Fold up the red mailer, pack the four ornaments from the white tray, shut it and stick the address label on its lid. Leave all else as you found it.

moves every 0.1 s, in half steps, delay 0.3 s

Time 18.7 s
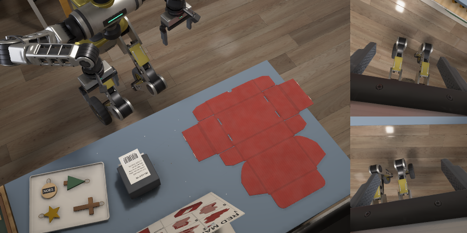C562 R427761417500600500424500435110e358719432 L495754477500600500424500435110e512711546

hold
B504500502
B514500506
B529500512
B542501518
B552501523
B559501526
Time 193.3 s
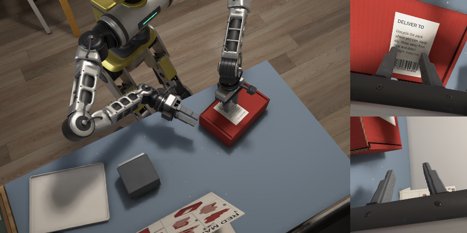C562 R512777395588520456518402491050e417737371 L546785413513598488431500427040e548704486

hold
L500504500
L502492499
L508478492
L528478473
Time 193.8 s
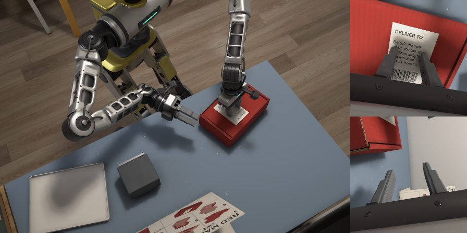C562 R512777395588520456518402492050e417737371 L548788411513598488431500427040e548707484

L543492458
L531516469
L511528489
L501520498
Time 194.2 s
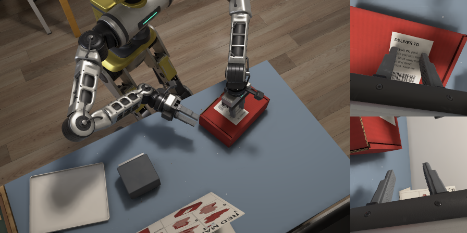C562 R512777395588520456518402491050e417737371 L552785408513598488431500427040e547708483

L500508500
hold
hold
hold
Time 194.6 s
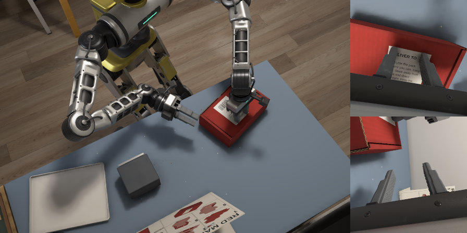C562 R512776395588520456518402492050e417737371 L555788405513598488431500427040e547713480

L500482500502500501500e495486503
L499454504501500502500e495470505
L492422514501500502500
L483410531503500503540
L477412547505500505540
L470424562505500505540e510438555
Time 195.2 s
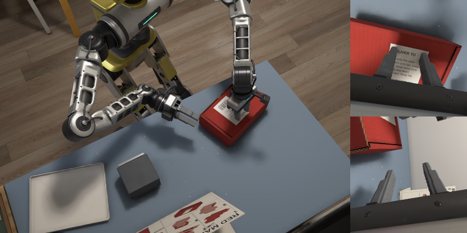C562 R512777394588520456518402491050e417737371 L554782405512599489431500427040e546710481

L464430571505500504520
L461434572505500504500
L464438571505500505500
L467442568505500505500
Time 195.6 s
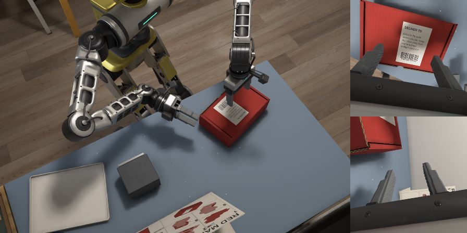C562 R512777395588520456518402491050e417737371 L549764416509599491431500428099e548698490

L472450555e497466547
L478464542503500503500e495474534
L490482522
L498494508
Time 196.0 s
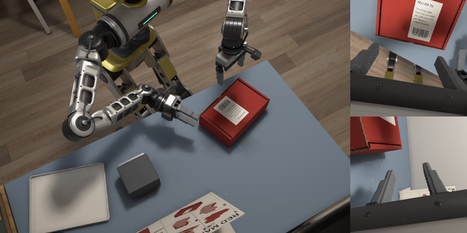C562 R512777395588520457518402491050e417737371 L541751431506600494431500428100e549688504

L500500500
hold
hold
L500500500
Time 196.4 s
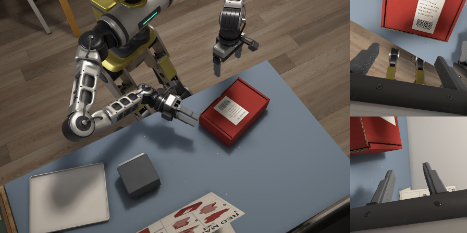C562 R512777395588520456518402491050e417737371 L540747435505600495431500428100e549684508

hold
hold
hold
hold
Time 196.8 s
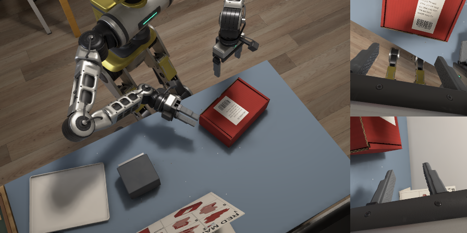C562 R512777395588520456518402491050e417737371 L539747435505600495431500428100e549684508

hold
hold
hold
hold
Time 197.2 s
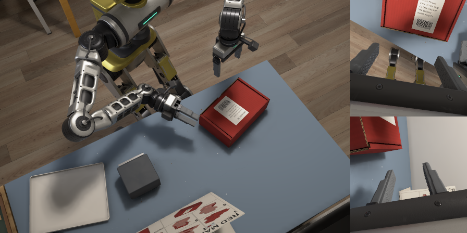C562 R512777395588520456518402491050e417737371 L539747435505600495431500428100e549684508

done
